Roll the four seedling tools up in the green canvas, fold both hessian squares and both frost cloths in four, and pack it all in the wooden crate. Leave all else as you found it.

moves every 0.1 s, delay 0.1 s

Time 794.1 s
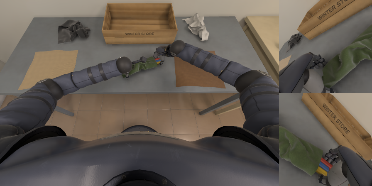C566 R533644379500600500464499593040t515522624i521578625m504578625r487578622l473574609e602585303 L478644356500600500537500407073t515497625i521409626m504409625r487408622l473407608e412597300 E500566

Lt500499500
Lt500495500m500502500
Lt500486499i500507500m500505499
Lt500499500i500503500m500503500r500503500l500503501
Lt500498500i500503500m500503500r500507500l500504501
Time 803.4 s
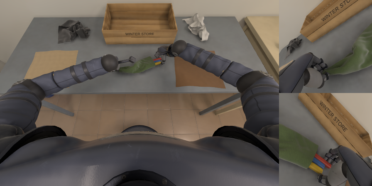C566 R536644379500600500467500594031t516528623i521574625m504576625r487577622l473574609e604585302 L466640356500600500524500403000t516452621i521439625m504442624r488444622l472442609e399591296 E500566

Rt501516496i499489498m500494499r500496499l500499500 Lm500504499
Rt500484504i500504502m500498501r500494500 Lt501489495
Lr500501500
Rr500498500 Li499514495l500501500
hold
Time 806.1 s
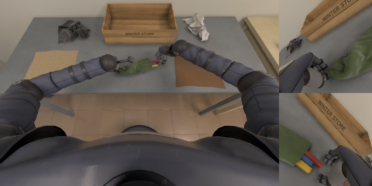C566 R537644380500600500468500595037t515521624i521573626m504573625r487574622l473576610e604584302 L466640356500600500524500403000t516454621i521440625m504442624r488444622l472442609e398591296 E500566

R501496500t500493500i500506500m500506500r500506500l500506500 L500501499500502500500t499523503i500488501m500488501r500488500l500490500
R501496500t500496500i500503500m500503500r500503500l500503500 Lt500510502i500495501m500495501r500495500l501495500
R501495500500501500500t500492500i500508500m500508500r500508500l501505500 L500500500500502500500t500512501i500490500m500490500r500489500l501489500
R500495500t500497500i500503500m500503500r500503500l500503500 L499500500500503500500t500502500i500498500m500498500r500497500l500496500
R496493499500501500500t500490500i500510499m500509500r500509500l500509499 L496497499500505500500t500509500i500491500m500491500r500490500l500490500
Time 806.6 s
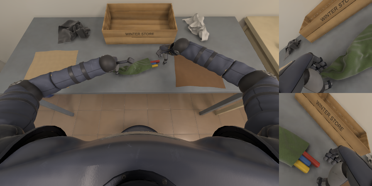C566 R538642380500600500469500595054t515512624i521581626m504582625r487582622l473583610e604584302 L466641356500600500520500402033t515477625i521429626m504429625r488429622l473427610e398590295 E500566

R492490498t500497500i500503500m500503500r500503500l500504500 L493494499501508500500t500502500i500498500m500498500r500499500l500498500
R486488496500502500500t500490500i500510500m500510500r500510500l500508498 L488490498503512500500t500509500i500491500m500491500r500491500l500492500
R482488495t500497500i500503500m500503500r500503500l500502499e493497508 L484487497504515500500t500502500i500498500m500498500r500498500l500498500
R480490494500501500500t500490500i500509500m500510500r500510500l500508497 L483486496504516500500t500508500i500492500m500492500r500492500l500492499
R480492494500501500500t500496500i500504500m500504500r500504500l500504499 L485487496504517500500t500502500i500498500m500498500r500498500l500498499
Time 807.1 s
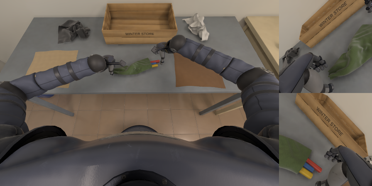C566 R530635378500600500472499596075t515502624i521592626m504592626r487593622l472594608e602582305 L459635355500600505496505400049t515485625i521421626m504421625r488420622l472418610e386583289 E500566

R480495495t500491500i500509500m500509500r500509500l500507497 L487488496505517499500t500506500i500495500m500495500r500495499l500495500e476478482
R481498495t500495500i500504500m500504500r500504500l500503498 L488489496505516498500
R482500495t500494499i500505499m500506499r500506500l499506497 L489491496506516498500
R483501495t500496499i500504499m500505500r500505500 L491493495507516497500r500499500
R483501496t500496499l500503498 L492493494507515497500
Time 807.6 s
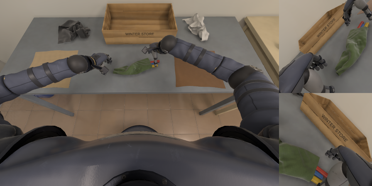C566 R520634375500600500473500596096t515492624i521603625m504602625r487603622l472602603e595584307 L453630353506599516465517408060t515491625i521416626m504416625r488415621l472413609e375573278 E500566

R484502496 L492493495507514497500
R488504497t500498500i500501500m500501500r500501500l500501499 L494496497505511497500
R492505498l500499501 L497498498503506498500
R496508499
R498512499l501500500
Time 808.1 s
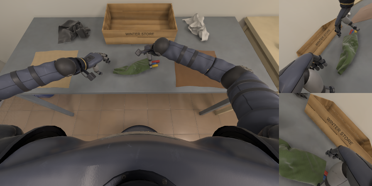C566 R514636374500600500473499596096t515488623i521604625m504605625r487605622l472603603e592586309 L451627352513597522451526417060t515491625i521416626m504416625r488415621l472413610e371568272 E500566

R499514499l500501499 L500500500
R499514499
R500512500
R500509500
R500505500
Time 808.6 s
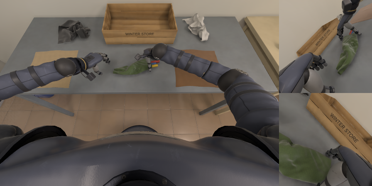C566 R514644373500600500473500596096t515488623i521604625m504605625r487605622l473600604e590590307 L450628352513597522451526416060t515491625i521416626m504416625r488415621l472413610e371568272 E500566

hold
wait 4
R501499500
hold
hold
hold
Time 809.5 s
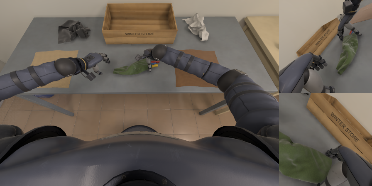C566 R514644373499600500473499596096t515488623i521604625m504605625r487605622l473600604e590590307 L450628352513597522452526416060t515491625i521416626m504416625r488415621l472413610e371568272 E500566

Rt500504501i500499500r500497500l499502499
Rt500509502i500497501m500499500
Rt500505501i500497500m500496500r500496500l499499500
Rm500495500r500497500
Rt500498500i500502499m500501500r500496500l500499501
Rt500504501i500500501m500499500r500496500l500501500
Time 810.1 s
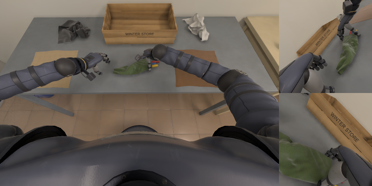C566 R514644373500600500473499596090t515495625i521599626m504601625r487600622l472597606e590590307 L450628352513597522452526416060t515491625i521416626m504416625r488415621l472413610e371568272 E500566

Rt500500499i500499500m500498500r500500499l500503499
Rt500501500i500497500m500499500r500498500l500498501
Rt500505501i500495500m500498500r500497500
Rt500511502i500493501m500496500r500495500l500496502
Rt500511501i500494501
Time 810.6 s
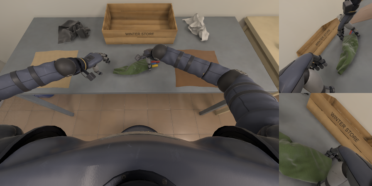C566 R514644373500600500473499596083t515499626i521596626m504600625r487596622l472596606e590590307 L450628352513597522452526416060t515491625i521416626m504416625r488415621l472413610e371568272 E500566

Ri500496500m500497500
Rt500505500i500497500m500498500r500498500
Rt500504500i500497500m500497500r500498500l500498501
Ri500497500m500497500r500497500
Rt500503500i500497500l500498501
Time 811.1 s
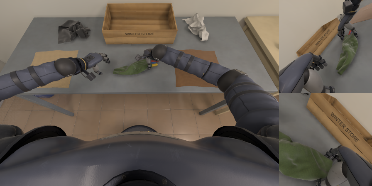C566 R514644373500600500473499596067t515509626i521589626m504594625r487592622l472593608e590590307 L450628352513597522452526416060t515491625i521416626m504416625r488415621l472413610e371568272 E500566

Rt500503499i500497500m500498500r500498500l500498501
Rt501504499m500498500r500498500
Ri500496500m500498500r500498500l500498501
Rt500506499i500494499m500496499r500496500l500497501
Rt500507499i500493499r500496500l500496500
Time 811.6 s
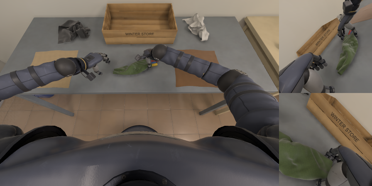C566 R514644373500600500473499596064t515510625i521588626m504591625r487588622l472589609e590590307 L450628352513597522452526416060t515491625i521416626m504416625r488415621l472413610e371568272 E500566

Rt500508499i500493499m500495500r500496500l500496500
Rt501510499i500492500m500494500r500496500l500496500
Rt501511499i500491500m500494500r500496500l500497500
Ri499490500r500496500l500497500
Rt501512499m500495500
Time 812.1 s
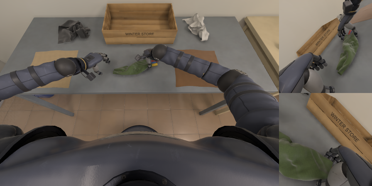C566 R514644373500600500473500596062t515510625i522586625m504588625r487582622l472583609e590590307 L450628352513597522452526416060t515491625i521416626m504416625r488415621l472413610e371568272 E500566

Rm500495500l500499500
hold
hold
Rr500499500
hold
Rl500499500
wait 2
R500497500e502496502
R501495500501500501500
R501492500501501502500
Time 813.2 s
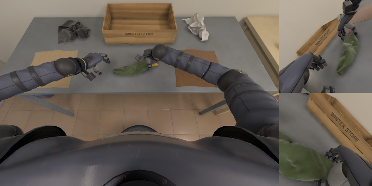C566 R514643374499600501473499596062t515509624i521586626m503587625r487579622l472581609e591589307 L450627352513597522452526416060t515491625i521416626m504416625r488415621l472413610e371568272 E500566

R500490499501501503500
R500488499502501503500i500490499
R501489499502501503500
R501489500502501503500m501495499
R500489500502501503500t501514499
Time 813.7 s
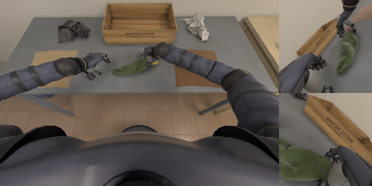C566 R514638373494600504475495597061t515509624i522585625m504586625r487579622l472581609e593588306 L450627352513597522452526416060t515491625i521416626m504416625r488415621l472413610e371568272 E500566

R500489499502501502500i499490500
R500489499502501502500m500495500
R501489499502502502500
R501490499503503502500
R500489500503503502500r500499500l500499500
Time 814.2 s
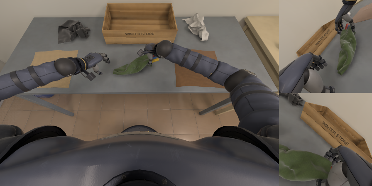C566 R514632373490599508478490597060t515509624i522586625m503584625r487579622l472581609e595588305 L450627352513597522452526416060t515491625i521416626m504416625r488415621l472413610e371568272 E500566

R500489500503502501500
R500489500504503501500
R500489499504503501500
R500490499503503501500e501498501
R500491500503503501500e501498501
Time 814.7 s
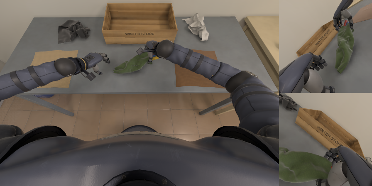C566 R514626373488598516484483597060t515510624i522585626m503584625r487578622l472580609e596588305 L450627352513597522452526416060t515491625i521416626m504416625r488415621l472413610e371568272 E500566

R500493500503502500500e500499500
R500496499502502500500
R500498499
hold
R500499500
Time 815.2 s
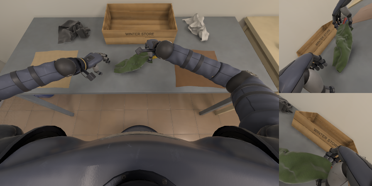C566 R514624374488597520487479597060t515510624i522585626m503584625r487578622l472580609e596588305 L450628352513597522452526416060t515491625i521416626m504416625r488415621l472413610e371568272 E500566

hold
hold
hold
Rt500512498i500491499m501495499r500497500l500497500
Rt500509499i500492499m500493500r500493500l500494500
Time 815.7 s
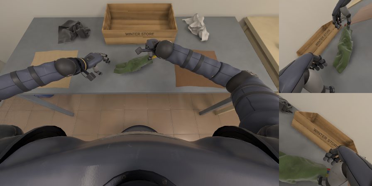C566 R514624374488597520487479597041t516522623i521576625m504581625r487578622l472580609e596588305 L450628352513597522452526416060t515491625i521416626m504416625r488415621l472413610e371568272 E500566

Rt499498501i500498500m500498500r500497500l500498500
Rt499499502i500497501m500496501r500495500l500495500
Rm500496500r500496500
Rm500495500l500496500
Rt500501500m500495500
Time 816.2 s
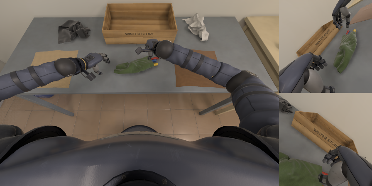C566 R514624374488597520487479597032t515524625i521570626m504574625r487570622l472572609e596588305 L450628352513597522452526416060t515491625i521416626m504416625r488415621l472413610e371568272 E500566

Rt500503499i500498499m500500501
Rt500499500i500501500m500499500r500502500l500502500 Lt500502500i500498500m500497500r500498500l500498500
R503500498501500499500i500502500 L504501503498497501500
R507499495501500498500t500494500i500505500m500502499r500505500l500504500 L508503507495494502500t500505500i500495500m500495500r500495500l500496499
R510498493501500498500i500504500m500503500 L512505511493491503500i500495500m500496500r500495500l500496499
